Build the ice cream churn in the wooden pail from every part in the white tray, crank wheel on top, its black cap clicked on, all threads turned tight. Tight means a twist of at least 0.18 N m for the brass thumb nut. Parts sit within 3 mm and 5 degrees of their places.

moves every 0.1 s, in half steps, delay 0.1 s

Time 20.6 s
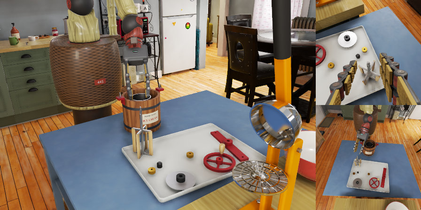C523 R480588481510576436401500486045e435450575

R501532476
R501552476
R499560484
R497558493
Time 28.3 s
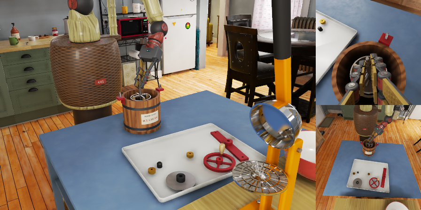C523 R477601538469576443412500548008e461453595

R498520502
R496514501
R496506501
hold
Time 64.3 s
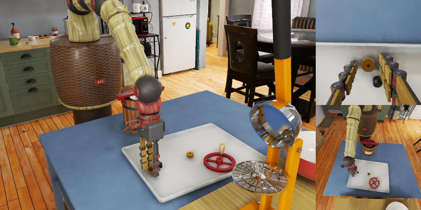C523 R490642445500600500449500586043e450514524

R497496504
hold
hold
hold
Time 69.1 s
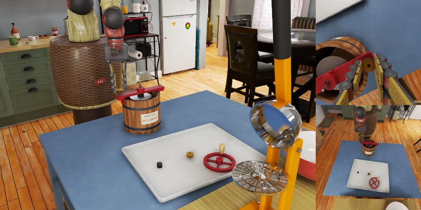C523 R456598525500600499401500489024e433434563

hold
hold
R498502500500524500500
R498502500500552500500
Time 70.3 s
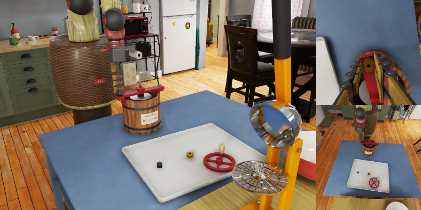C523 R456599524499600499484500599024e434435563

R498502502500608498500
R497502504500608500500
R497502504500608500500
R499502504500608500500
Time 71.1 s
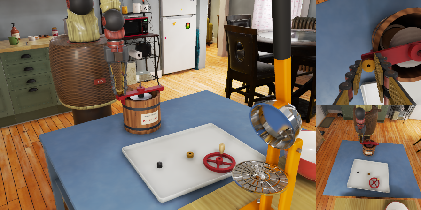C523 R456599524500600500599500514024e433435563

R500502502500608498500
R500502502500608500500
R500502502500606500500
R500502502498606500500
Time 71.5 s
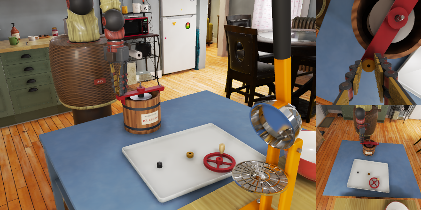C523 R456599524500600500579500439024e433435563

R498502502498608500500
R498502502500608498500
R498502502500608498500
R498502502498608500500
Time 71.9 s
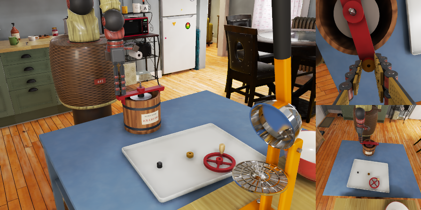C523 R456599525501600500502500400024e433435563

R498502502500608500500
R498502500500604500500
R498502500500586500500
R496502499500564500510
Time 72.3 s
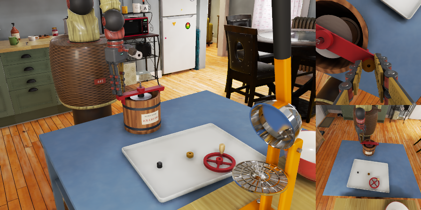C523 R456599525501600500442500418024e433435563

R496502501500538500508
hold
hold
hold
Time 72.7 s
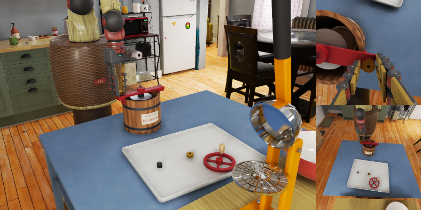C523 R456600524500600500430500429034e433436563

R498496502
R498496502498496500500
R498496502500476500500
R498496502500452500500
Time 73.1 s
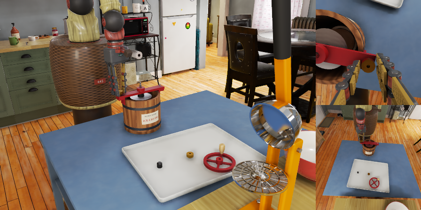C523 R456600525500600500435500424032e433436563

R498498500500426500500
R498498502500406500500
R498498502500398500500
R498496502500396500500
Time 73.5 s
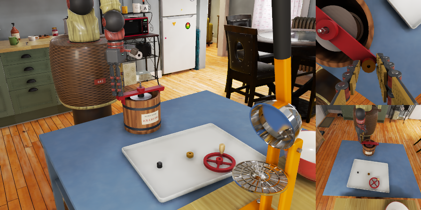C523 R456600525500600500504500400032e433436563

R498496502500396500500
R498498502500396500500
R498498500500396500500
R496498499500396500500
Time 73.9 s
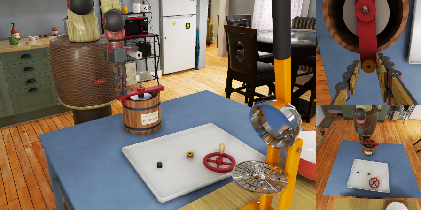C523 R456600524500600500573500432032e433436563

R496496501500396500500
R498496502500396500500
R498498502500396500500
R498498502500398500500
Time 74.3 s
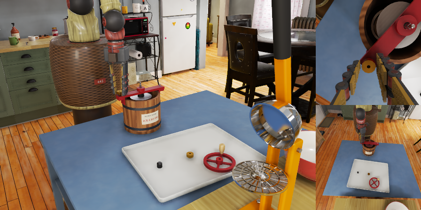C523 R456600525500600500600500493032e433436564

R498498502500398500500
R498496500500396500500
R498496500500396500500
R498496500500396500500
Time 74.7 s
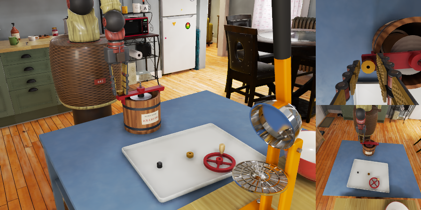C523 R456600524500600500569500572032e433436564

R496498501500396500500
R496498501500396500500
R498498502500396500500
R498496502500396500500
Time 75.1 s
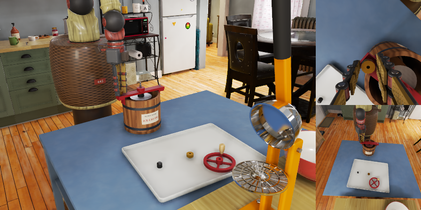C523 R456600524500600500508500600032e433436564

R498496502500396500500
R498496502500396500500
R498498500500396500500
R498498500500396500500
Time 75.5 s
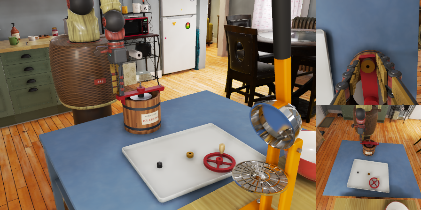C523 R456600524500600500428500570032e433436564

R498498502500398500500
R498496502500400500500
R498496502500416500500
R498496502500436498500
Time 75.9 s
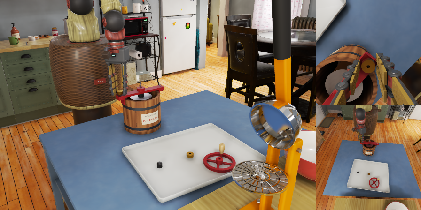C523 R456600524500600500401500515032e433436564

R496498501500466498500
R496498501500490500500
hold
R498496502498500500500
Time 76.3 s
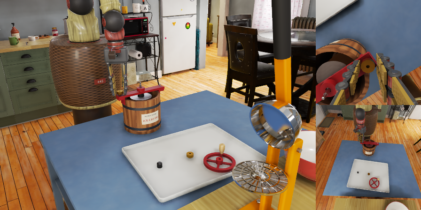C523 R456600524500600500400500500032e433436564

hold
hold
R498498502500500500487
hold
hold
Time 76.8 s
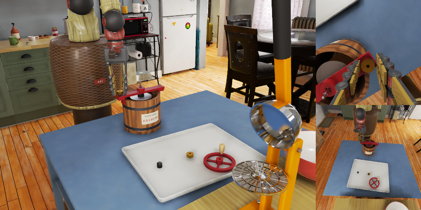C523 R456600525500600499400500500032e433436564

hold
hold
hold
hold
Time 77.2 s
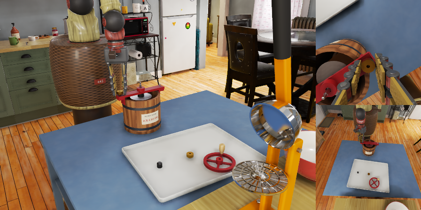C523 R456600525500600499400500500025e433436564

hold
R498496502500500500491
hold
R498496502500504500500
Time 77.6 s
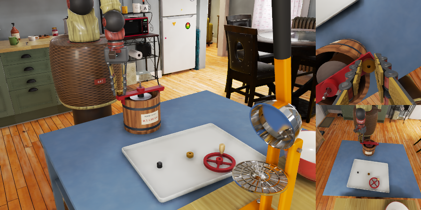C523 R456600525500600499400500500024e433436564

R498496502500524500500
R498496502500548500500
R498496502500574498500
R498496502500594498500
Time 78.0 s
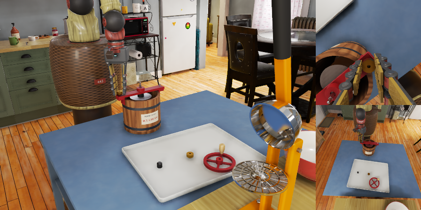C523 R456600524500600499403500525024e433436564

R498496502500602498500
R498496502500604498500
R498496502500604498500
R498496502500604498500
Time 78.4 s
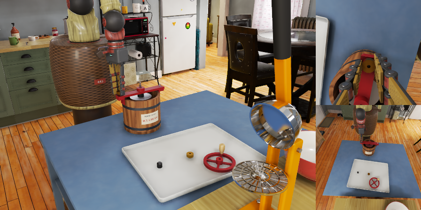C523 R456600524500600499447501585024e433436564

R498496502500604498500
R498496502500604500500
R498496502500604500500
R498496502500604498500
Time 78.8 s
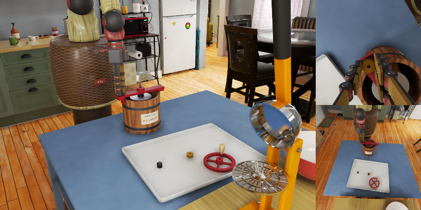C523 R456600524500600499522501598024e433436564

R500496502498604498500
R500496502500604500500
R500496502500604500500
R500496502500604500500
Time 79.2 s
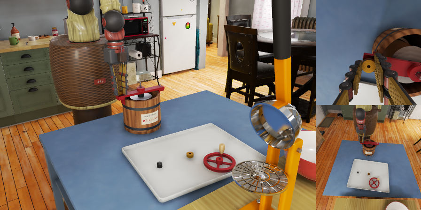C523 R456600524500600499584501554024e433437564

R500496502500602498500
R498496502498602498500
R498496500498604500500
R500496500500604500500
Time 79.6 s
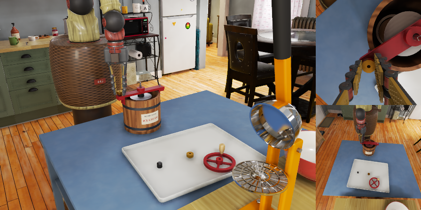C523 R456600525500600499598500480024e433437565

R500496500500604498500
R498496502500604498500
R498496502500604498500
R498496502498604500500
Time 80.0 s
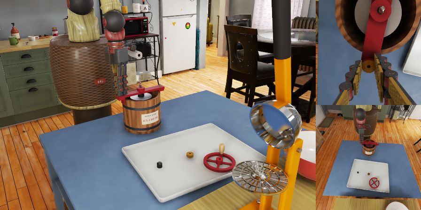C523 R456600525500600500547500412024e432437565

R498496502498604500500
R498496500498604498500
R496496499500604498500
R496496499500600500500
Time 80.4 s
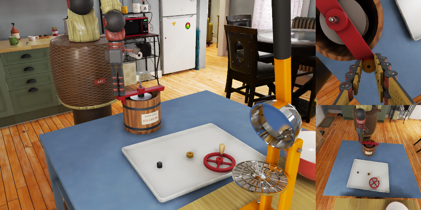C523 R456600525500600500481500402024e432437565

R496496501500584500500
R496496501500564500510
R496496501500536500508
hold
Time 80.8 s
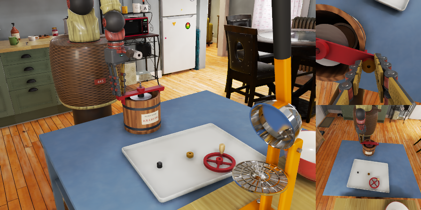C523 R456600524500600500431500428024e432437565

hold
hold
hold
R498498502500496500500
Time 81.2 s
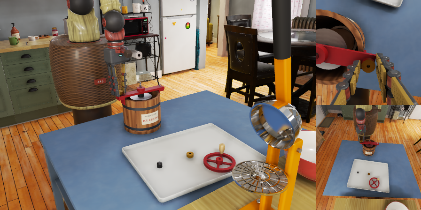C523 R456600524500600500430500429032e432437565

R500498502500476500500
R500498502500450500500
R498496502500424500500
R496496501500406500500
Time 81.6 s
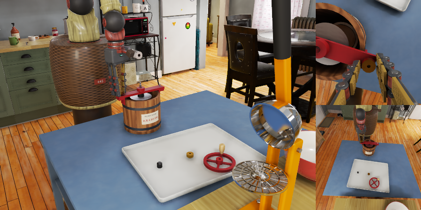C523 R456600525500600500458500409032e432437565

R496496501500398500500
R498498500500396500500
R498498500500396500500
R498498502500396500500
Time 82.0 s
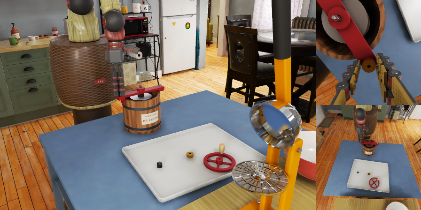C523 R456600524500600499524499403032e432437565

R498496502500396500500
R498496502500396500500
R496496501500396500500
R496498501500396500500
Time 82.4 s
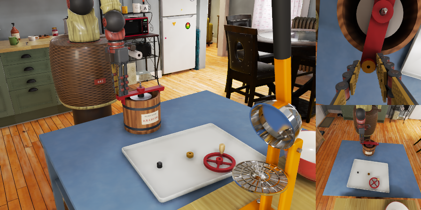C523 R456600524500600499585500448032e432437565

R498498502500396500500
R498496502500396500500
R498496500500396500500
R498498502500396500500
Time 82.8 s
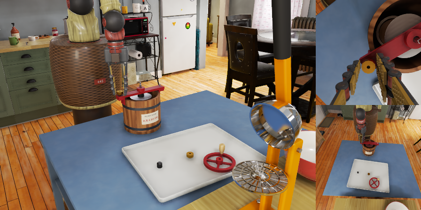C523 R456600524500600499597500523032e432437565

R498498502500396502500
R498496502500394502500
R498496500500394500500
R496496501500396500500
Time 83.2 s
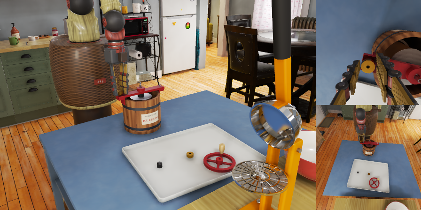C523 R456600524500600499543501590032e432437565

R496496501500396500500
R498498502500396500500
R498498500500396500500
R498498502500400500500
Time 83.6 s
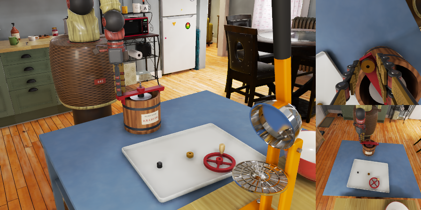C523 R456600525500600499477501597032e432437565

R498496502500416500500
R498496502500436500500
R498496500498464500500
hold
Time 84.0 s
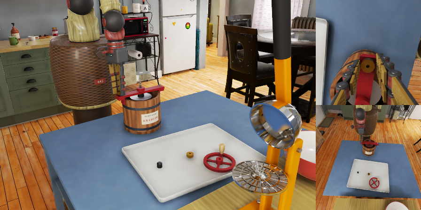C523 R456600524500600499427501569032e432437565

hold
R498498502500502500487
hold
hold
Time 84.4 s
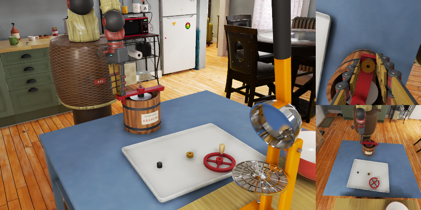C523 R456600524500600499427501569032e432437565

hold
hold
hold
hold
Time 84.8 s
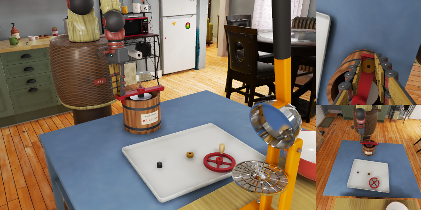C523 R456600524500600499427501569025e432437565

R498496502500500500491
R498496502500504500500
R496496501500522500500
R496496501500548498500
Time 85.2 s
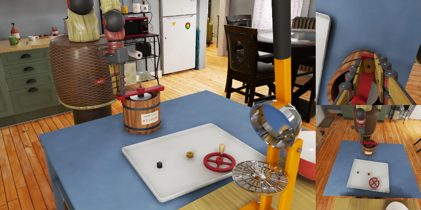C523 R456600524500600499430501571024e432437565

R498496502500576498500
R498496502500594498500
R498496502500602498500
R498496502500604498500
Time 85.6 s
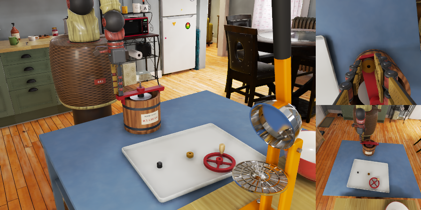C523 R456600524500600499481501598024e432437565

R498496502500604498500
R498496502500604498500
R498496502500606498500
R500496502500606498500
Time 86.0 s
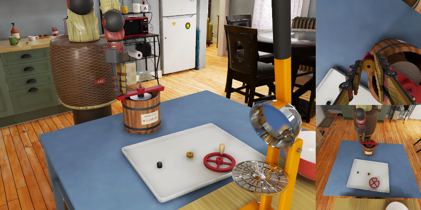C523 R456600524500600499556501583024e432437566

R500496502500604498500
R500496502500604498500
R500496502500604498500
R500496502500604498500
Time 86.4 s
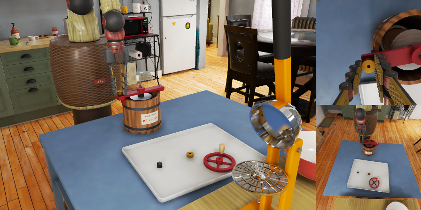C523 R455600524500600499600500509024e432437566

R500496502498604498500
R500496500498604498500
R500496500500604498500
R500496500500606498500
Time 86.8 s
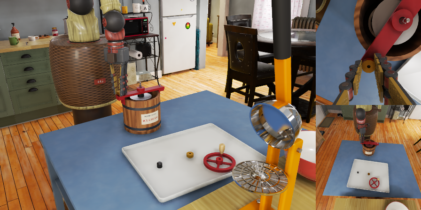C523 R456600524500600499583500445024e432437566

R498496502498606498500
R498496502498604498500
R498496502498604498500
R498496502500604498500
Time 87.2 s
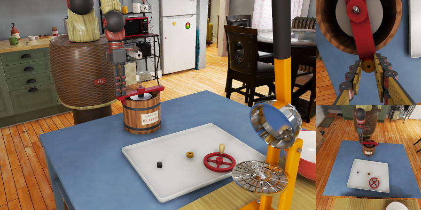C523 R456600525500600499519499402024e432437566

R498496502500604498500
R498496502500602500500
R496496501500586500500
R496496501500562500510
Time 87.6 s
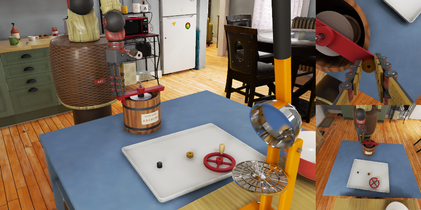C523 R456600525500600499447499415024e432438566

R496496501500534500508
hold
hold
hold
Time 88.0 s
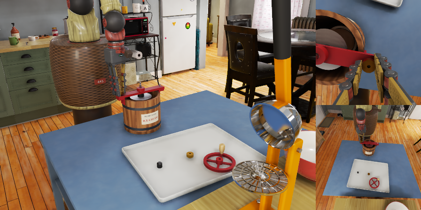C523 R456600525500600499430499429024e432438566

hold
R498496500498496500500
R500498500498476500500
R498498502500452500500
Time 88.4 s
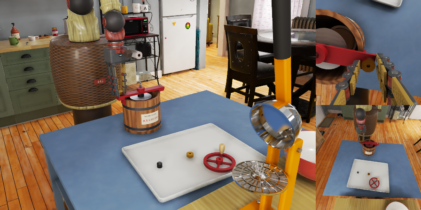C523 R456600524500600499432499427032e432437566

R498498502502426500500
R498496502500406500500
R498496502500398500500
R496496501500396500500
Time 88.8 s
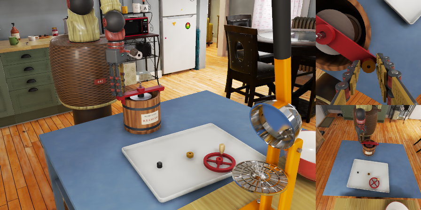C523 R456600524500600499485499401032e432437566

R496496499500396502500
R498496502500396502500
R498498502500396500500
R498498502500396500500
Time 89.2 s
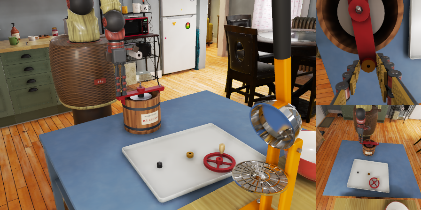C523 R456600525500600499559499419032e432437566

R498496502500396500500
R498496502500396500500
R496498499500398502500
R496498501500398502500
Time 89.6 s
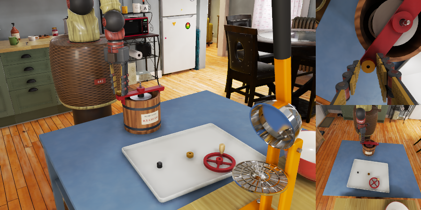C523 R456600525500600499599499483032e432437566

R498496502500396500500
R498496502500396500500
R498496500500396502500
R498498502500396502500
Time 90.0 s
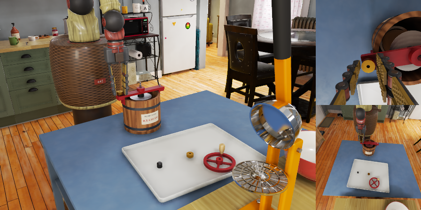C523 R456600525500600499582500557032e432437566

R498498502500396500500
R498496502500396500500
R498496500500396500500
R498496502500396502500
